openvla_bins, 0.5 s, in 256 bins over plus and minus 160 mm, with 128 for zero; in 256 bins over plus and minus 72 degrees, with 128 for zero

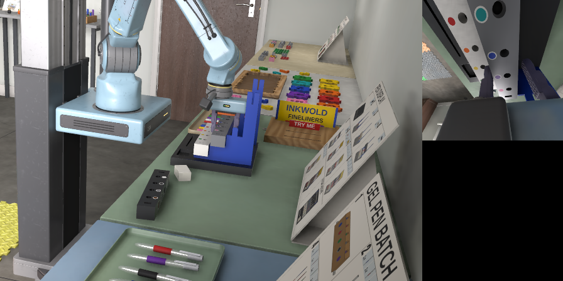R 13 -34 1396, -9 94 32, 98 14 -12, 47. Base. Camera 494, 9 -94 -31

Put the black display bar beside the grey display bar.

126 127 128 128 128 128 165 128 128 128
